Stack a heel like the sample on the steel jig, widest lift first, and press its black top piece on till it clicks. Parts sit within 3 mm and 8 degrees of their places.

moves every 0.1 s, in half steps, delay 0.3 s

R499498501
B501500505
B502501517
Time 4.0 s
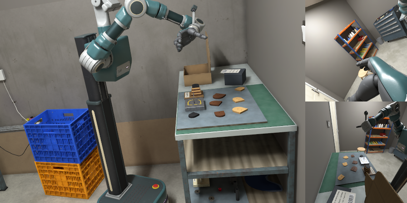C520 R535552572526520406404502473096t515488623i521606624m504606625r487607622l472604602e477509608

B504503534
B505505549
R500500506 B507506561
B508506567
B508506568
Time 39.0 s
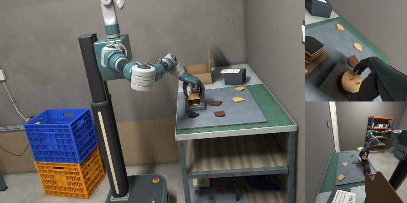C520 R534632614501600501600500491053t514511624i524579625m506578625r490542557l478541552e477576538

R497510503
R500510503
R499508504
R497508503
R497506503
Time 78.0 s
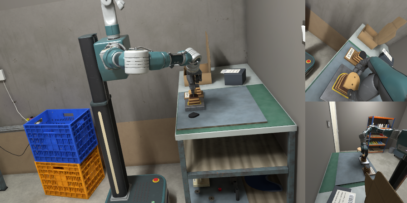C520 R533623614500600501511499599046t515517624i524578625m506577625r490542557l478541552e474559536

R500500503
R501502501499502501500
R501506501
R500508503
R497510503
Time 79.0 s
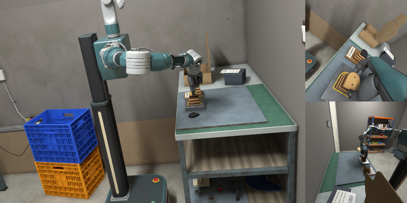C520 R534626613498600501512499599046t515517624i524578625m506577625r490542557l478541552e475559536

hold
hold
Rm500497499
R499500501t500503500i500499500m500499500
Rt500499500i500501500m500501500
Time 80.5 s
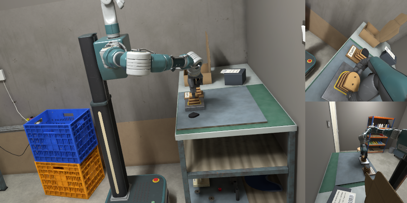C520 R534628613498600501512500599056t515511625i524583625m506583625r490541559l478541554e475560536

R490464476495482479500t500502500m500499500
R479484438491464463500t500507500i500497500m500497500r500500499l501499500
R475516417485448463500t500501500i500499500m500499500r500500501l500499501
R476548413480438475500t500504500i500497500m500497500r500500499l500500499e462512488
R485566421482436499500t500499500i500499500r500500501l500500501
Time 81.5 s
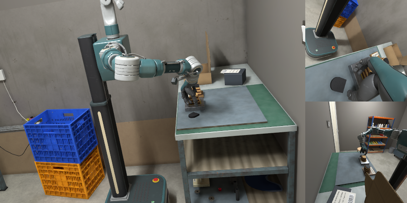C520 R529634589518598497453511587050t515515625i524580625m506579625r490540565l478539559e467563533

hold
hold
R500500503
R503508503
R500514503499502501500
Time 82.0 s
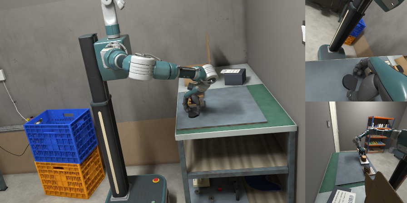C520 R528640585499600501436499577050t515514625i523579625m506579625r490540566l479539560e477566537

R499514501
R499512501
hold
hold
hold
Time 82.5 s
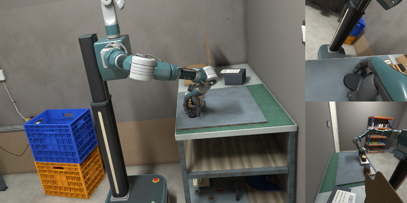C520 R529643585498600500437499578050t515514625i523579625m506579625r490540566l479539560e478567538

R499502501
hold
R499504501
Rt500503500i500497500m500497500
Rt500508500i500492500m500492500
R497502503t500501500i500498500m500498500
R497502503t500507499i500498500m500499500r500500499l500500499
Rt500512498i500497499m500498499r500500497l501500497
hold
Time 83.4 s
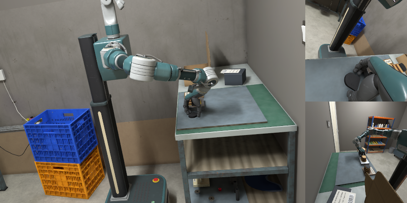C520 R529644585499600500437499578047t515514625i524577625m506577625r490540566l479539560e479567538

Rm500496499r500500497l501501497
Rt500506500i500497500r500500497l501501497
Ri500497500m500497500
Rr500500497l500500498
Ri500497500m500497500r500501497l500500498
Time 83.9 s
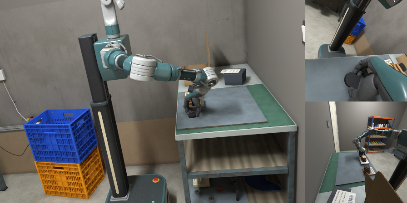C520 R529644585499600500437499578036t515522624i524573625m506573624r490540562l479540556e479567538

R499500501t500506499
Rt500507499i499496500l500501498
R497498503500500500500m500496499r499501499
R497492503499502499500
R499484504499508496500
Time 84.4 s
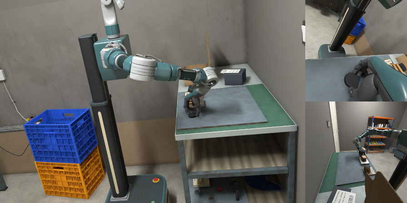C520 R529644585499600500437499578036t515522624i524572625m506573625r490541558l479540553e479567538

R496474510498522487500
R496468516497538477500
R496466521500554469500
R496468527504564467500
R498468528509568470500e412496476
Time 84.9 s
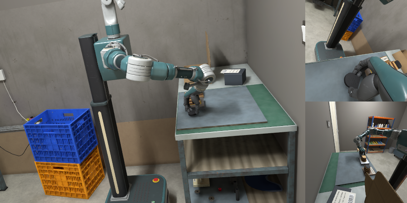C520 R529640586505600498447504585035t515522624i523572626m506572625r490541558l479541552e475566536

R500470528515568476500e421498484
R502474530521568484500e436504488
R503476531523568491500e452504492
R502476530521564495500
R502478530521558495500
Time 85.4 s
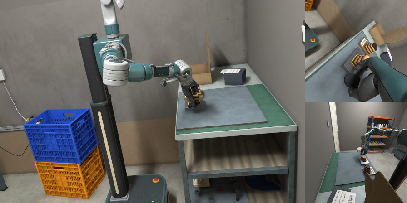C520 R530632592528596494507504600035t515522624i523572626m506572625r490541558l479541552e453564529

R500480528520556497500
R502482527518554498500
R502482527518552498500
R502484530520556500500
R506482531521562501500
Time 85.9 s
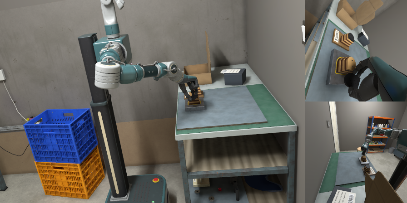C520 R531626599529596496559486579035t515522624i523572626m506572625r490541558l479541552e445565528

R509482534523566508500e558518512
R509484534521568518500
R509494531516564527500
R509502525510558530500
R506508517505546527500
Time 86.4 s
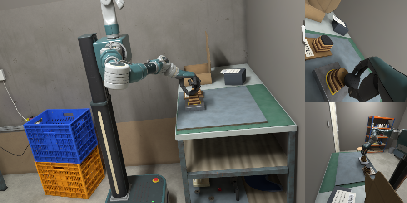C520 R532622608522597499593479532035t515522624i523572626m506572625r490541558l479541552e453568529

R500508508502530521500
R499504504500516511500
hold
R499500501
hold
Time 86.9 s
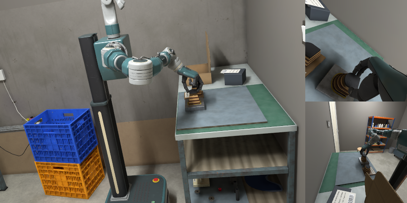C520 R533623612500600501599500489035t515522624i523572626m506572625r490541558l479541552e476569537

hold
R500502500501500501500
R503504500504498501500
R503504500
R500504500
R499504501
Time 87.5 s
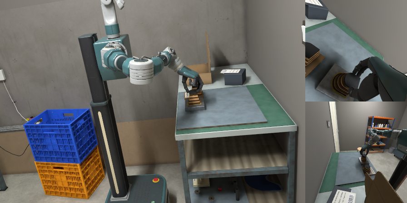C520 R533623612499600501599501488035t515522624i523572626m506572625r490541558l479541552e477569537

R497504503
R497504503
R497504503
R499504501
R500504503
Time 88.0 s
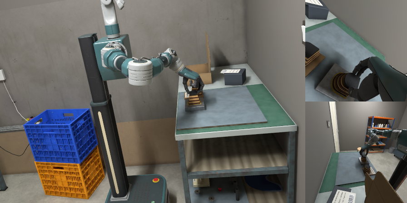C520 R534625612499600503599502489035t515522624i523572626m506572625r490541558l479541552e476570537

hold
R499502501
hold
hold
Rt501506499i500497499m500498500r500501500
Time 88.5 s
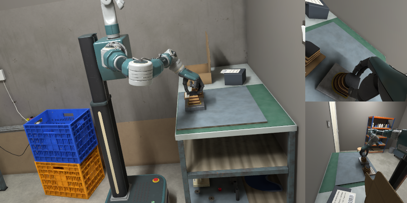C520 R534626612499600503599502489036t515521624i523572626m506572625r490541558l479541552e476571537

Rt500503500i500499500m500499500
Rt500499500i500501500m500501500r500499500
Rr500499500
Rt500498500i500502500m500502500
Rt500498500i500503500m500503500
Rt500496500i500504500m500504500
Ri500504500r500500501l500500501
Rt500498500r500499503l501498502
Ri500501500r500499506l500498505
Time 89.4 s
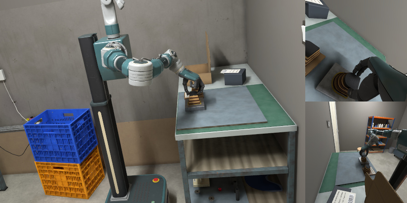C520 R534626612499600503599502489042t515518625i523575626m506575625r490541558l479541552e476571537

hold
R497494503r500500504
R497486503l501500502
R499484507499500499500r500500502e504484501
R497484511494502497500t500502500i500498500m500499500r500500502l501500502e514490505
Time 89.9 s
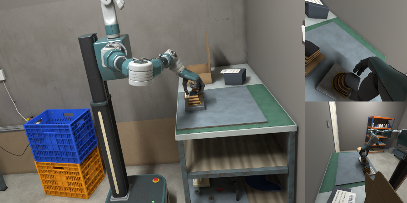C520 R534626612499600503599502489047t515516625i523578626m506577625r490540563l478539557e476571537

R497490511494500497500t500503500e511498505
R497498506t500508499i500496499m500497499r500501498l500501499e501498501
Rt500501500i500499500m500500501r500501500l500500501
R499500501t500504500i500497500m500498500r500500499l500501500
Rt500500501i500499500m500499500r500500501l500500501
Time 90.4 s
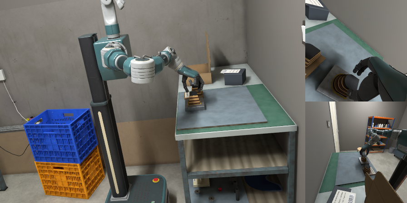C520 R534623613500600500599500489044t515518625i523576626m506576625r490540566l479539559e478569538

Rt500506500i500494500m500493500
Rt500511500i500489500m500489500r500500501
Rt500506499i500489500m500488500
Rt500505500i500495500m500495500
Rt500500499
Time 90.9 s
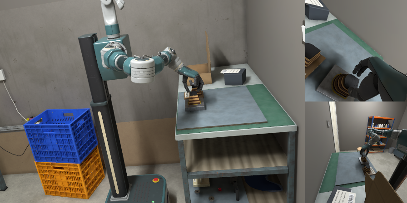C520 R534623613500600500599500489033t515524625i523571625m506572625r490541566l479539559e478568538

Rt500505499i500499499m500499499r500500499l500500499
Rt500502500i500498500m500498500r500499500l500500501
Rt500501500i500499500m500498500r500499500l501500500
Rt500504499i500497500m500497499r500500498l501500498
Rt500499500i500501500m500499500r500501500l501500500
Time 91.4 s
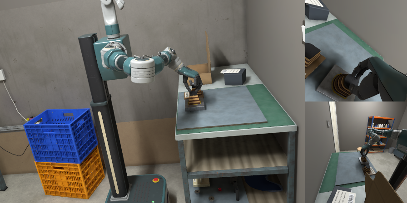C520 R534623613500600500599500489016t515532624i523563625m506563625r490540566l478539559e478568538

Rt500503500i500499500m500499500r500501500l500500499
Rt500497501i500501500m500501501r500500502l500500501
Rt500502500i500498500m500499500r500500499
Rt500499500i501500500m500501500r500500501l500500501
hold
R497504503i500501500m500501500r500500501
R497510503
R499512501
R499516501t500498500
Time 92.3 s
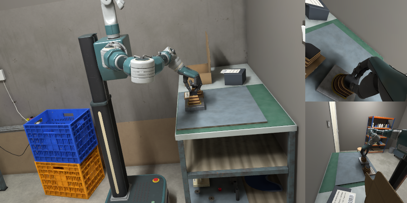C520 R534623613500600500599500489013t515533624i524561625m506561625r490540566l479539559e478568538

R499522501t501503500i500499500m500498500r500500499l500500499
R499528501t501506499i500497499m500497499r500500497l500500497
R497532500l501500497
R500536500r500500497
R501538499r500500497l501501498
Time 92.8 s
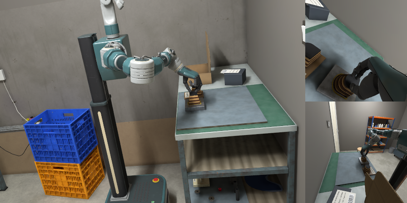C520 R534624613501600500599499489014t515532624i524561625m506561625r490540566l479539559e478569538

R504540499499502501500l500500498
Rr500500497l500500498
R504542499r500500497l500500498
Rl500501498
hold
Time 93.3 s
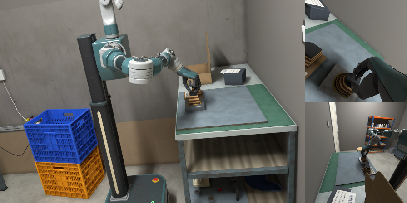C520 R533624614501600501599499489009t514535622i524559624m506559624r490540561l479540555e478570538

Rr500501499l500501499
hold
R503540497
R503532497t502502501i500501501m500501501r500500501l500500501
R503520497t502498501i500504501m500504501r500500504l500500503
R503502497t502491502i500510502m500510502r500499504l500499503
R501482496497500497500t501495501i500506501m500505501l501498506
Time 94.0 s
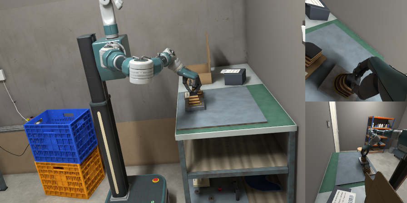C520 R533624614500600501599500489009t513535622i524558624m506558624r490541558l478541552e478570538

R500456494498500493500t500490502i500510501m500509501r500500502
R497432489500500489500t500498501i500502500m500501500r500500502l501499503
R497426480500500483500t500494500i500506500m500506500r500500502l500500501
R501430470500500477500t500490500i500509500m500509500r500500502
R502440466500500477500t500486500i500513500m500513500
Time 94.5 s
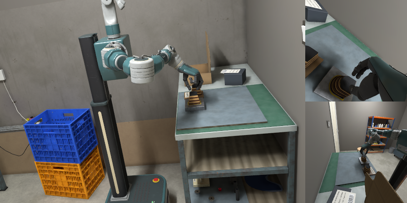C520 R534618612502600500599498489026t515526625i523568625m506568626r491540563l479539559e477568537

R502448466500500477500m500510500r499500502
R502458469501500479500
R501468476500500483500
R501478484498500487500
R501486490500500492500
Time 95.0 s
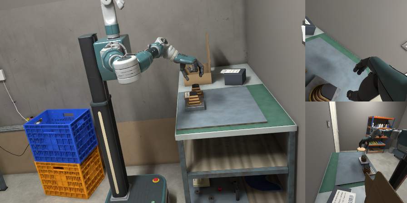C520 R536601603522597500597478489053t515513625i523581626m506581626r490540566l479539560e464564532

R500492497
hold
hold
hold
hold
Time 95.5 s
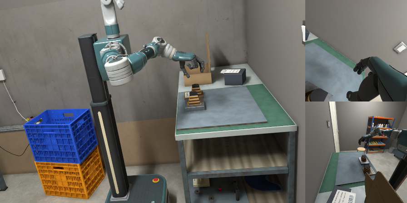C520 R537596599530595501595470489055t515512625i523581625m506582626r490540566l479539560e456564529

hold
hold
hold
hold
hold
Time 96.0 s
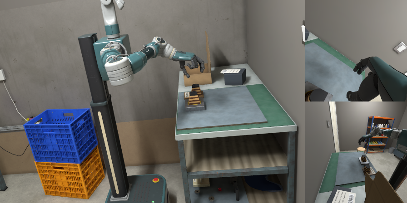C520 R537596599530595500595470489055t515512625i523581625m506582626r490540566l479539560e456564529

hold
hold
hold
hold
hold
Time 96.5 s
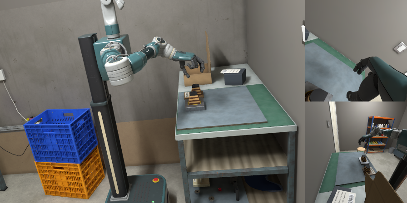C520 R537596599530595500595470489055t515512625i523581625m506582626r490540566l479539560e456564529

done
